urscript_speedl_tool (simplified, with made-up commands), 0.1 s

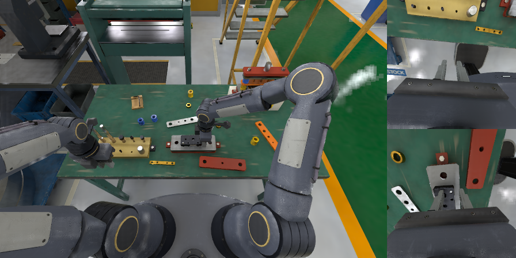R 51 680 388, 0 100 0, 0 0 -100, 37. L -315 561 221, 0 100 0, 100 0 1, 24. Base. Head 0 56. Camera 763, 0 83 56, 100 0 0

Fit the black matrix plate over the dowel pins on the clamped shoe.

right: speedl(in_tool([0.000, 0.000, 0.000, 0.00, 0.00, 0.00]), a=5)
right: rq_move(227)
left: speedl(in_tool([0.000, 0.000, 0.000, 0.00, 0.00, 0.00]), a=5)
left: rq_move(199)
set_base([0.000, 0.000, 0.00])
set_head([0.00, 0.00])
